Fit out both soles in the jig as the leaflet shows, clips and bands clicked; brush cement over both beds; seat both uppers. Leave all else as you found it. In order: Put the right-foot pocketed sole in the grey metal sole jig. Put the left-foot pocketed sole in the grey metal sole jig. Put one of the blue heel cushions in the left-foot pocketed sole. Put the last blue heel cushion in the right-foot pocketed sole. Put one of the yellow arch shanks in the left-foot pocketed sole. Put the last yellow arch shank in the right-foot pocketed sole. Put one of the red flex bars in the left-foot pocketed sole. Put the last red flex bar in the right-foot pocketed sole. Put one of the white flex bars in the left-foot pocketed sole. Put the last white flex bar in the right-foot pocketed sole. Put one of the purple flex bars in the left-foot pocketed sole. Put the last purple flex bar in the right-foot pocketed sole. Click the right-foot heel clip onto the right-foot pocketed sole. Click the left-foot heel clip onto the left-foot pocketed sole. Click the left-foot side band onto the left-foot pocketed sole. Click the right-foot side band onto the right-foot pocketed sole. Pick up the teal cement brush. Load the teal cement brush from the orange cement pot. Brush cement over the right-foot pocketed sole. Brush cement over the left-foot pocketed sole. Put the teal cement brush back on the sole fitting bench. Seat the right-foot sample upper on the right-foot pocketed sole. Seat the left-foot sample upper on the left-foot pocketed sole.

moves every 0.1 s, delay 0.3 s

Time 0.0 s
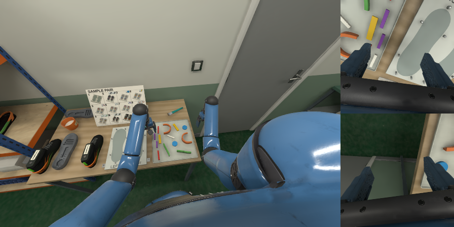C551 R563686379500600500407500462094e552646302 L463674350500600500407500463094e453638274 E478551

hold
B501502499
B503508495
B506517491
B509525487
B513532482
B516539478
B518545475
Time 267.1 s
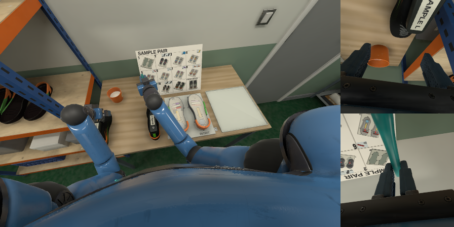C560 R467624380466528590407503464014e535648276 L405641330479585548403487480094e439650252 E490560

R551515496491508497500
R551517496491508497500
R549519496490508497500
R540519497492507498500
R529517498495505499500
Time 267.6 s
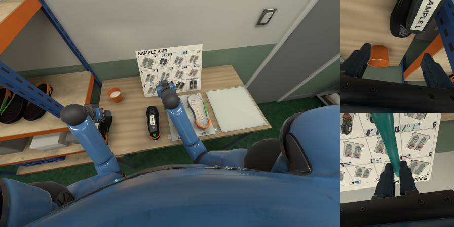C560 R495632378481546587403504476014e543650270 L405641330479585548403487480094e439650252 E490560

R516511498497503499500
hold
R500500500
hold
hold
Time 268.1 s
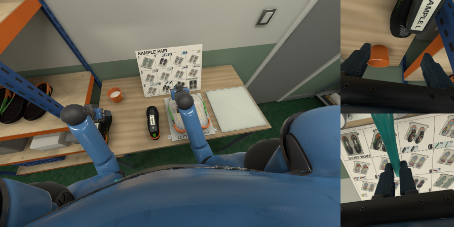C560 R511640376490555583401505484014e547651267 L405641330479585548403487480094e439650252 E490560

hold
hold
hold
R500507500
R501514500
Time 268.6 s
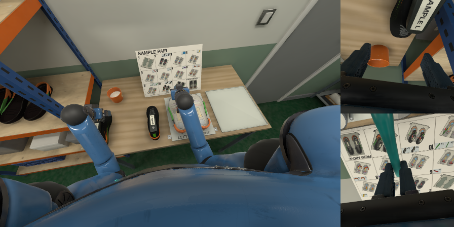C560 R511640376490555583401505484014e547651267 L405641330479585548403487479094e439650252 E490560

R501515499
R501511501
R501506512
R501501522501499501500
R496498526503493502500
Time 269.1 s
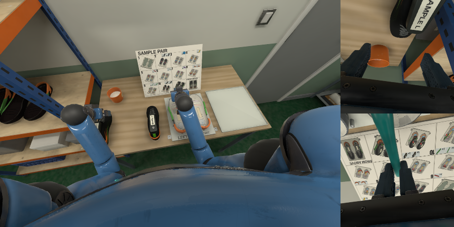C560 R511645376490555583401505484014e548651265 L405641330479585548403487480094e439650252 E490560

R490496524504487502500
R483495518505481502500
R478495513505477502500
R480496508504479502500
R485496505503485502500
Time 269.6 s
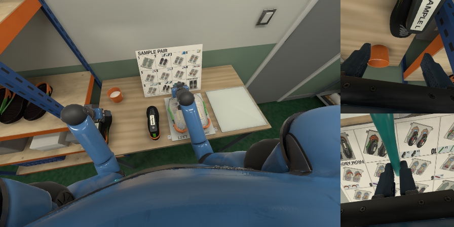C560 R508645388477551583404504471014e547650272 L405641330479585548403487480094e439650252 E490560

R499499500501499501500
R513502494499513499500
R522503489497522498500
R525503486497525498500
R518503477497520498500
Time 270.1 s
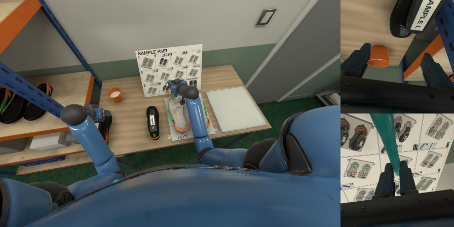C560 R502644391459547578412503453014e547650273 L405641330479585548403487480094e439650252 E490560

R508503467497511498500
R497503461498499498500
R489502459499490498500
R488502457499485498500
R492502458499485498500
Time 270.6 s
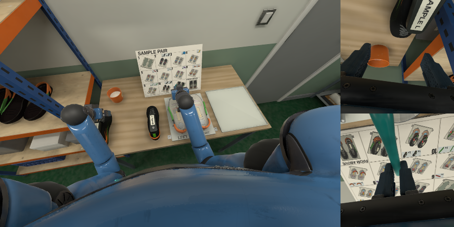C560 R511646378487552584402505482014e549651262 L405641330479585548403487479094e439650252 E490560

R505502464499498498500
R518502471500513497500
R520501480500517498500
R516500488500515500500
R511500490501512501500
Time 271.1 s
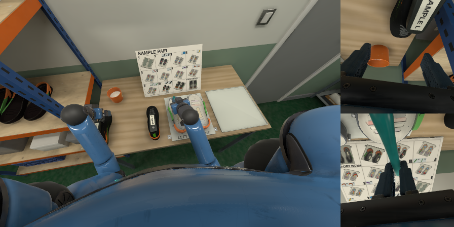C560 R509647357479554581405509469014e558651246 L405641330479585548403487480094e439650252 E490560

R508500490501511501500
R512500493501516501500
R518500496501522501500
R521500496500525501500
R521500494500526501500
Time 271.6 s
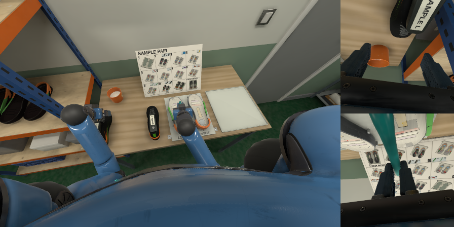C560 R517647350501553585400508496014e562650245 L405641330479585548403487479094e439650252 E490560

R517499492501523502500
R512499492501517503500
R503500498500504500500
R493500505500491497500
R486500507500481497500
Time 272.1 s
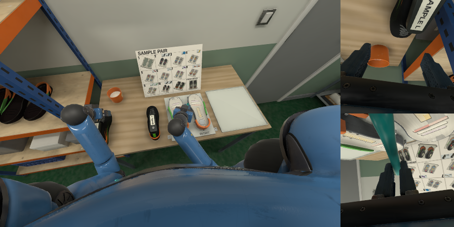C560 R527647346536553577408505539014e557651251 L405641330479585548403487479094e439650252 E490560

R482500507500476498500
R480500505501475499500
R480500503501476500500
R484499503501479500500
R489499505502484500500
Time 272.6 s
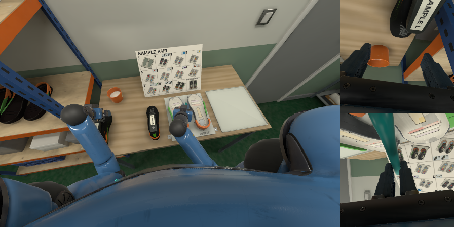C560 R521647349517552584401508515014e561651246 L405641330479585548403487480094e439650252 E490560

R491500509502488499500
R492500511501491498500
R489499510501489499500
R488499507501488500500
R498499501500498501500
